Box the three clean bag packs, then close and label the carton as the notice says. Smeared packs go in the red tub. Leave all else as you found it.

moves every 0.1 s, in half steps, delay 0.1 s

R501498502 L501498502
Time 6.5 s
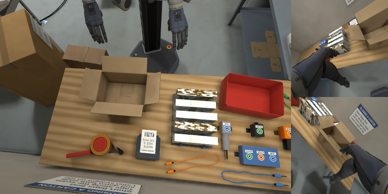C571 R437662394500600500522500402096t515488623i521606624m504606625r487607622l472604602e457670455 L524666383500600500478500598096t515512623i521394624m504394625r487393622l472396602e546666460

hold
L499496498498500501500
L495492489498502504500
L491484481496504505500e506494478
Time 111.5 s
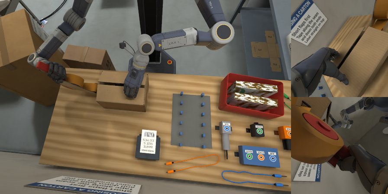C571 R389665326530484406590471533000t523560609i521541578m506533575r492528573l482528575e393671425 L473687329499600500553501585088t514506625i521401625m504403625r488406622l473407608e566639362

R545494497 L505522504t501491502i500506501m500502501
R538492497 Lt502490502i500506501m500503501
R530490498
R526490498 L504510502t502489501i500506500m500504500
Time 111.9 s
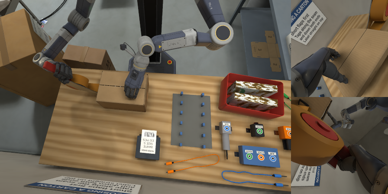C571 R398664325530485406590472533000t523560609i521541578m505533575r492528573l482528575e397675427 L473690329500600499553501585082t513502626i521406626m504404625r488406622l473405607e567641362

R519492499
Rm500501496 Lt502488501i500506500
Lt501486501i500507501m500505501
Lt501485501i500508501m500506501
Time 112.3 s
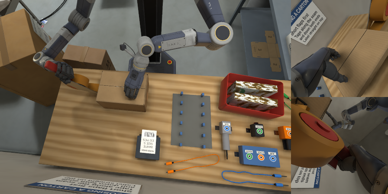C571 R399664325531485406590474534000t523560609i521541578m505533575r492528573l482528576e397675428 L473690329500600500553500585075t514498626i521408626m504406625r488406622l473405607e567641362

Lt501485500i500508500
Lt501486500i500508500m500505500
R510498500 Lt501487499i500507500m500505500
R516498498 Lt501489498
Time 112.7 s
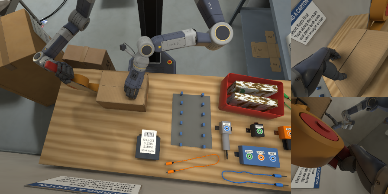C571 R399664324531485406590474534000t523560609i521541578m505533575r492528573l482528576e397675428 L473690329500600500552500585060t515488626i521414626m504410625r488406622l473405607e567641362

R526488498502500499500 Lt501496499i500501500m499500500
R540466498503500508500 Lt500504499i500498500m500498500
R551450495505502516500 Lt500508500i500496500m500497500
R558442495504502522500 Lt500510500i500495500m500497500
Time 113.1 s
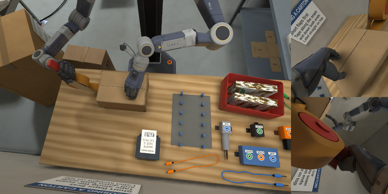C571 R404660324532489406592481534000t523560609i521541578m505533575r492528573l482529576e397675429 L473690329500600500552500585055t515483625i521415626m504411625r488406622l473405607e567641362

R561442495504500522500 Lt500510500i500494500m500497500
R561444495504500522500 Lt500509500
R561448495504502522500 Lt500508500m500498500
R561454495505502524500 Li500497499
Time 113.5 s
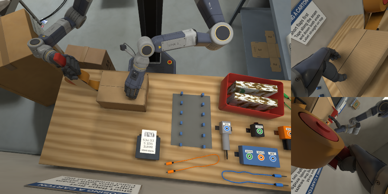C571 R415649322533499406594503533000t523560609i521541578m505533575r492528573l482529576e393672430 L473690329500600500552500585066t515491625i521411626m504409625r488406622l473405607e567641362

R558460495504500522500m500501495 Lt500506499m500498500
R554468496503500518500
R552478497505502514500 Li500499500
R554488496504502512500 Li500499500
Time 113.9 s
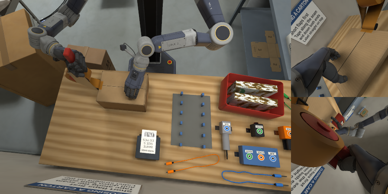C571 R426642321533508406592521534000t523560609i521541578m505533575r492528573l482529576e386665427 L473690329500600500552500585073t515497624i521408625m504409624r488406622l473405607e567641362

R554494496501500509500
R555500494502500506500 Lt500502500
R555504494501502504500
R551506495502502506500
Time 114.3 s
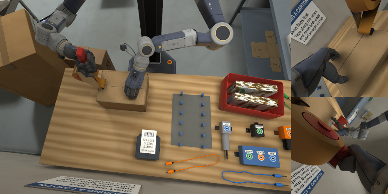C571 R438641320532513406590528534000t523560609i521541578m505533575r492528573l482528575e384661423 L473690329500600500552500585074t515498624i521408625m505408625r488406622l473405607e567641362

R546506496502500506500
R539506496501500504500
R530506498500500503500
hold
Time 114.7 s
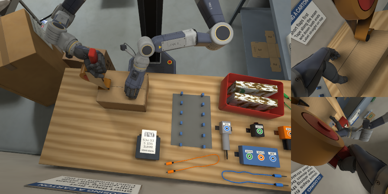C571 R447642319531515406589532534000t523560609i521541578m505533575r492528573l482528575e383659419 L473690329500600500553500585075t515498624i521408625m504408625r488406622l473405607e566641362

R504504499
hold
hold
R504504499498500501500 L502484503500500500500
R508504497 L504468512498500501500t500502500i500499500m500498501r500499500
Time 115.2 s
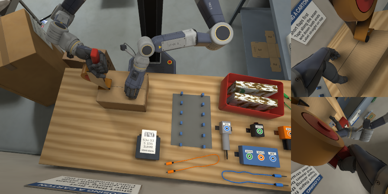C571 R448642319531515406588532534000t523560609i521541578m505533575r492528573l482528575e383658418 L474690329500600500552500585076t515499624i521408625m504408625r488406622l473405607e566642362

R510504497 L505466544492500506500t500503500i500498500m500498500l500499500e514492502
R512504499498500501500 L504480576484500509500i500497500m500498500r500498500e520510510
R517506500498500504500 L502494588478500514500i500498500l500499500e517530517
R522506499498500504500 L500506579475500516500e514542522
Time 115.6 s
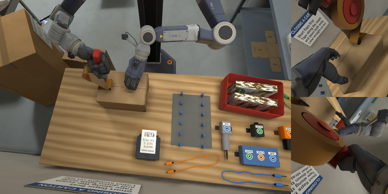C571 R450642318530516406587535534000t523560609i521541578m505533575r492528573l482528575e383657416 L474685342493599488552514584081t515502624i521405625m504405625r488404622l473404607e570643364

R528506497501500504500 L497516561473500517500e509546526
R532506497499500506500 L494524546471500518500
R541508495499502508500 L491528539470500517500
R551510495500502510500 L490530537472500516500
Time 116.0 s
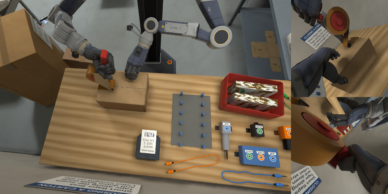C571 R456642318530518406586538534000t523560609i521541578m505533575r492528573l482528575e383655413 L472689352482594470549535580081t515502624i521405625m504405625r488404622l473405607e572652369

R567512493501500514500 L493536527479500512500
R580516491502500520500 L497540517487502509500
R591520489500500524500 L500534507494502505500
R598524488502500526500 L501522502e498502501
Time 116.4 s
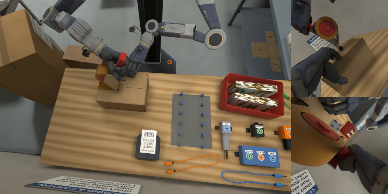C571 R471645316526524407579550535000t523560609i521541578m505533575r492528573l482528575e384647401 L470696357474587458546550574081t515502624i521405625m504405625r488404622l473405607e572661375

R601528489503500528500 L501512502
R601532489501500529500
R598536488501500529500
R595536488503500528500 Li500502501m500503501
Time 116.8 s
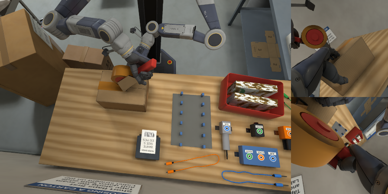C571 R495652313519533408563568537000t523560609i521541578m505533575r492528573l482528576e402633376 L470697357473586456545551573084t515502624i521403625m504402624r488404622l473405607e572661376

R593538489503502528500 Lm500504501
R592542490503502528500 Li500503500
R589544490502500526500 Li500503500
R586544489502500526500 Lm500505501
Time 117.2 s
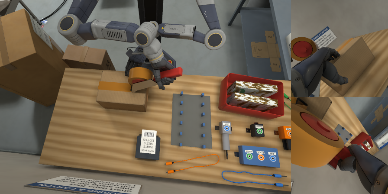C571 R512660311511539409547579539000t523560609i521541578m505533575r492528573l482528576e421627366 L470697357473586456545552573083t515502624i521404625m504403625r488404622l473405607e572661376

R580544491502500523500 Li500503501m500505502
R574542493501500522500
R562536494501500519500 Lm499506502
R554532496502498516500 Li500503501
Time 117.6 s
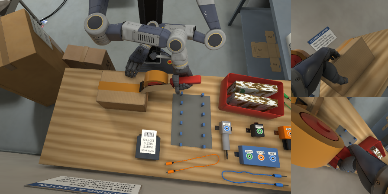C571 R529670309502543410528587541000t523560609i521541578m505533575r492528573l482528576e448624363 L470697357472586456545552573083t515502624i521404625m504403626r488404622l473405607e572661376

R544530495501498514500
R535528497499500513500 Li500503500m500506500
R516526498501500512500 Lm500507500
R502522499501500512500 Li500503500
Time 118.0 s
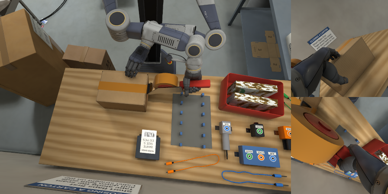C571 R539678308496544410516589543000t524561609i521542578m505533575r492528573l482528575e469625367 L470697357472586456545552572082t515502624i521405625m504403625r488404622l473405607e572661376

R488522501501500512500
R486522505501498509500
R485524503503500508500
R485526503503500508500t506517487 Lm499507500
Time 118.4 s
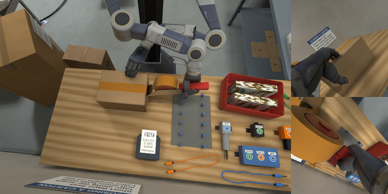C571 R537683308494543410511590543000t524561609i521542578m505533575r492528572l482527574e470626368 L470697357472586456545552573082t515502624i521405625m504404625r488404622l473405607e572661376

R487526502t507517487 Lm499508500
R487524502t507517487
R484518502501500502500t507517487
R482506503499500496500l502500497
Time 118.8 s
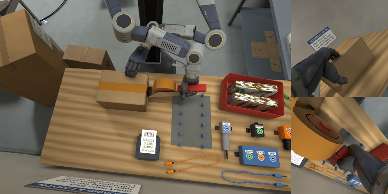C571 R536689308493544410511590543000t528561609i521542578m506533575r492527572l482527574e471629369 L470697357472586456545552572082t515502624i521405625m504404625r488404622l473405607e572661376

R477484502498498487500t504517487
R471462504499498478500 Lm499509501
R464448504499498471500t499512491l502500497
R459444505497498468500l502499496
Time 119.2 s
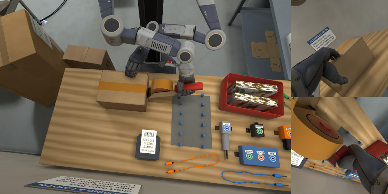C571 R533685308500542409525588541000t535566605i520542579m506533575r492527572l482527573e460629365 L470697357472586456546552572082t515502624i521405625m504404625r488404622l473405607e572661376

R457444506497498468500l501499496
R455444506497500468500
R455450506498500470500
R456458507497498472500t498511492 Lm499509500
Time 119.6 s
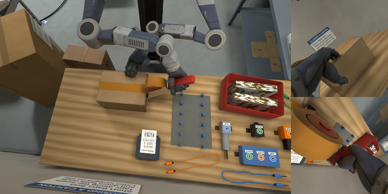C571 R524673309511538408548579538000t535566605i520542579m506533575r492527572l482527572e438630363 L470697357472585456545552572082t515502624i521405625m504404625r488404622l473405607e572661376

R457466509498498474500
R460470507498500477500
R474482504499500488500
Lm499510500
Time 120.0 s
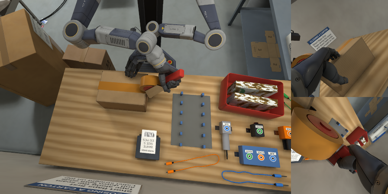C571 R517666310518532407564568536000t534566606i520542579m506533575r492527572l482526572e419636368 L470697357472586456545552572082t515502624i521405625m504404625r488404622l473405607e572661376

hold
hold
R512492499 L503508500t500508500i500496501m500501502r500492500l499493497
R526484496504500502500 L504504502t501515496i500483496m499490499r500484497l499486492
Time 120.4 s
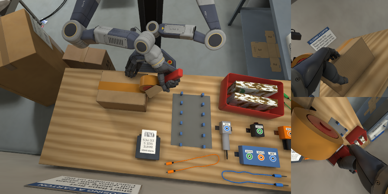C571 R517666310518532407564568536000t534566606i520542579m506533575r492527572l482526572e419636368 L470697357472586456546552572082t515502624i521405626m504404625r488404622l473405607e572661376

R526486491509508491500 L510496510t501518493i500475489m500483495r500478491l500482489
R509494486515516484500 L517486517t502521489i500474484m500472486r500479488l498479482
R497500485519518479500 L522484526t500517489i500484489r500487491
R492502486518518477500 L522490531t499511491i500492493r500492494
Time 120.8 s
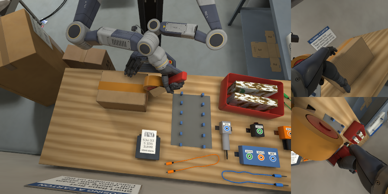C571 R520664307514538408573558535000t534566606i520542579m506533575r492527572l482527572e424636367 L473696359473587458546550574096t516526616i521377613m503380617r487378612l472384593e573661376

R489504485518520477500 L522494531t498505496i500498498m501496497r500496496
R491506484518520477500 L523498528t500501498r500497498
R490508483518520477500 L518500524t497500500
R490508483518520477500 L513500518t500500499
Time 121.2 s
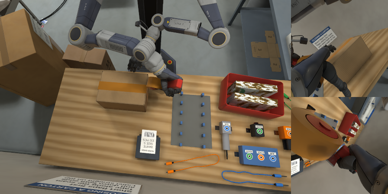C571 R518666303509547412587539530000t534566606i520542579m506533575r492527572l482527572e423641369 L478695366473587458546550574096t515533609i521373610m504373611r487372607l471380589e577661378

R490508483517520475500 Ll499497497
R488508484517520475500 L501500504
R488510484517520475500 Lt501500500
R491510484516520474500
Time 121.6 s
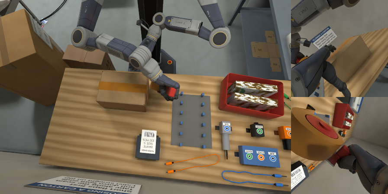C571 R515669298505557418597515517000t534566606i520542579m506533575r492527572l482527572e423648372 L479695367474587458546550574096t515533609i521373610m504373611r487372607l470377587e578661378

R491512484516520474500
R488512484516520474500
R488512484516520474500
R488512484516520474500e503518510
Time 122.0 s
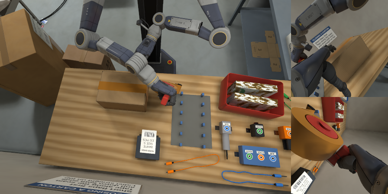C571 R513673294506564424600494502000t534566606i520542579m506533575r492527572l482527572e423655376 L479695367474587458546550574096t515533609i521373610m504373611r487372607l470377586e578661378

R491514484516518474500e504518512
R490514483517520473500e507520513
R489516485517520473500e509522513
R488516484516520474500e509520513
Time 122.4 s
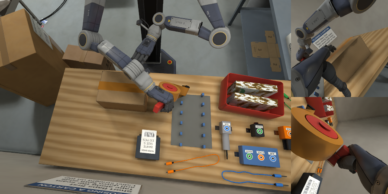C571 R511677290508570429596477488000t534566606i520542579m506533575r492527572l482527572e424658378 L479695367474587458546550574096t515533609i521373610m504373611r487372607l470377586e578661378

R490516483516520474500e511518512
R488516484516520474500e511518512 L501496502
R488516484516520474500e511518512 L511484495497496502500e509488496
R488516484516520471500e513516511 L522468486495492506500e519482496
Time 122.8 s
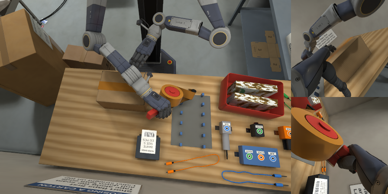C571 R509681286512575436587461470000t534566606i520541579m506533575r492527572l482527572e427663381 L480694367474587458545550574096t515533609i521373610m504373611r487372607l470377586e578661378

R488518484516520471500e514514509 L532452477493490507500
R488518484516520474500e516512508 L542440469493488507500
R488518484516520474500e517512507 L551434461495484506500
R490518483517520473500 L554434456497482502500
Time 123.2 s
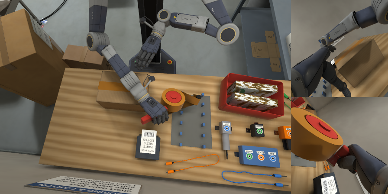C571 R507686282519579442572448453000t534566606i520541579m506533575r492527573l482527572e430667384 L488683360473583451536556575096t515533609i521373610m504373611r487372607l470377586e584655378

R488518484517520473500 L555438453499482498500
R489516485516518474500e528514512 L556444447501482494500
R490510490512514479500e527512510 L554452441506482491500
R494506495508510487500e519506506 L552458435509482489500
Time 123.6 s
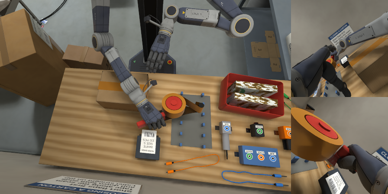C571 R505691278527581447553442438000t534566606i520541579m506533575r492527573l482527572e435670386 L501670348481584449527555579096t515533609i521373610m504373611r487372607l470377586e594648381

R496500498e508500501 L549468428512482489500
R497498502502502496500e502498499 L545476423513482488500
R498496504e499498498 L541484416516484488500
Re500498497 L537492411520486490500
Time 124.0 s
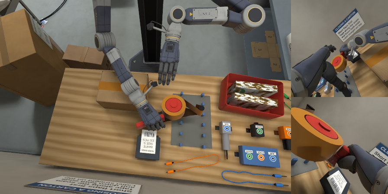C571 R504692277528581448549441436000t534566606i520541579m506533575r492527573l482527572e437671387 L512664332496590456520544588096t515533609i521373610m504373611r487372607l470377586e598638380

L532500408523488491500
L528504406524490492500e485468476
R501496504502500496500 L521508416521492495500e478472474
L513510433516494495500
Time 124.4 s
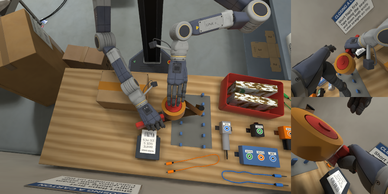C571 R504692277528580448549441436000t534566606i520541579m506533575r492527573l482527572e437672387 L520665311504596473514526595096t515533609i521373610m504373611r487372607l470377586e597630376

L507508458510496497500
R498494504 L502502479504498499500
L501500494
L500500500
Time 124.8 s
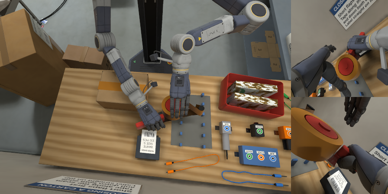C571 R504692277529580448548441436000t534566606i520541579m506533575r492527573l482527572e437672387 L521666303506598480512519597096t515533609i521373610m504373611r487372607l470377586e593627372

L500500503
hold
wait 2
R499494506
R499492506 L495498504
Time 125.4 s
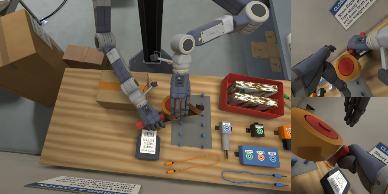C571 R504692277529580448548441436000t534566606i520541579m506533575r492527573l482527572e437672387 L521667302507598480512519597096t515533609i521373610m504373611r487372607l470377586e593628372

hold
hold
L498500504
hold
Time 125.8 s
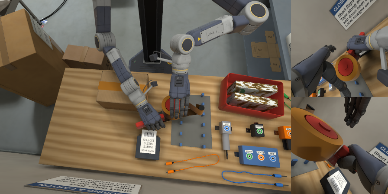C571 R504692277529580448548441436000t534566606i520541579m506533575r492527573l482527572e437672387 L521667303507598480512519597096t515533609i521373610m504373611r487372607l470377586e593628372

L498506504t500496504i500506505m500505504r500506504l501505505
L500524503498498501500
L502542499497496502500t500496503i500507505m500505504r500505504l501504504e498522504
L503550493t500497502i500507505m500505504r500504503l501503503
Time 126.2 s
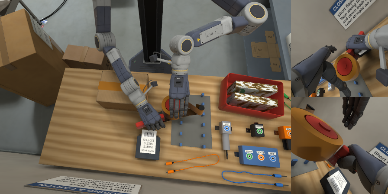C571 R504692277529580448548441436000t534566606i520541579m506533575r492527573l482527572e437672387 L521669303506598480512519597096t515530612i521377614m504376614r487376610l471381590e593629372

L503548493i500506504m500505504r500504503
L500536497t500498501i500506504m500506504r500505503l500503503
L500518497t500498502i500506504m500506504r500504503l500504503
Lt500496502i500501500m500506503r500504503l500504504
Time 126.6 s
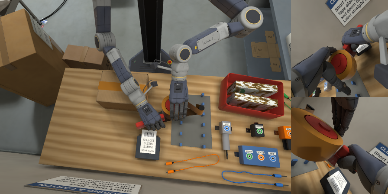C571 R504692277528580448549441436000t534566606i520541579m506533575r492527573l482527572e437672387 L521679301506598479510521597096t515527614i521384618m504383619r488382614l472384593e592635373

L498502504t500495503i500501500m500506503r500504503l500504504
R500492503 Lt500495503m500505503r500504503l500505504
Lt500496503m500505503r500505503
R500494503503500498500 Lt500496502m500499499r500505503l500507504
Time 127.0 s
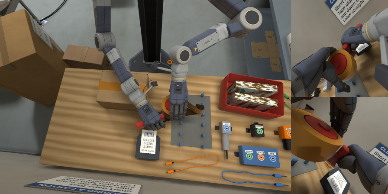C571 R504692277528580447549441436000t534565606i520541579m506533575r492527573l482527572e437672387 L521680300506597479510521597096t515522618i521384618m504389623r488387618l472391599e592635374

Lt500497502r500505503l500506504
Lt500494503m500499499r500505502l500505503
Lr500506501l500504502
Lt500495502r500505500
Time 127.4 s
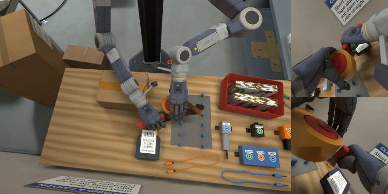C571 R505692277528580447549441436000t534565606i520541579m506533575r492527573l482527573e437672387 L521680300506598479510521597096t515517621i521383618m504388622r488393622l472399604e592635374

Lt500495502r500504500l500503502
Lt500497501i500504502m500502500r500496499l499493496
Lt500486503i500509504m500505501
Lt501474504i500515505m500508501r500497500
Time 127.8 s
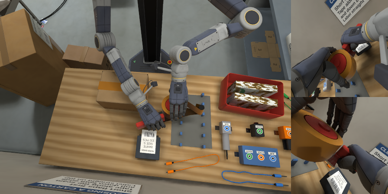C571 R504692277528580447549441436000t534565606i520541579m506533575r492527573l482527573e437672387 L521680300506598479510521597096t515513622i521383618m504389623r488394621l473401605e592635374

Lt501470504i500518506m500510502
Lt501472503i500519506m500513503r500503501
Lt501470504i500522508m500516504r500504501l500501500
Lr500505501
